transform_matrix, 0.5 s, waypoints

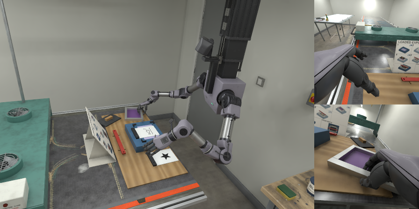R 531 -548 28, 21 37 -91, 98 -3 21, 27, tips 16 25 125, 22 67 126, 5 68 126, -11 40 66, -27 37 59. L 559 351 308, 30 -54 -79, -87 -50 1, 96, tips 15 12 123, 26 -105 124, 5 -106 125, -16 -106 122, -40 -102 103. Base. Camera 752 1376 1095, -17 -88 -44, -99 16 7
right matrix: -0.046 0.977 0.209 0.531 0.929 -0.035 0.368 -0.548 0.366 0.212 -0.906 0.028; gripper: 0.027; thumb: 0.016 0.025 0.125; index: 0.022 0.067 0.126; middle: 0.005 0.068 0.126; ring: -0.011 0.040 0.066; little: -0.027 0.037 0.059
left matrix: 0.394 -0.868 0.301 0.559 -0.683 -0.496 -0.536 0.351 0.615 0.005 -0.789 0.308; gripper: 0.096; thumb: 0.015 0.012 0.123; index: 0.026 -0.105 0.124; middle: 0.005 -0.106 0.125; ring: -0.016 -0.106 0.122; little: -0.040 -0.102 0.103
base: 0.000 0.000 0.000

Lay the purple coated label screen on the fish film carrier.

right matrix: -0.045 0.977 0.207 0.530 0.930 -0.034 0.365 -0.548 0.364 0.210 -0.907 0.025; gripper: 0.005; thumb: 0.015 0.031 0.124; index: 0.021 0.059 0.125; middle: 0.005 0.059 0.126
left matrix: 0.394 -0.868 0.301 0.559 -0.683 -0.496 -0.536 0.351 0.615 0.006 -0.789 0.308
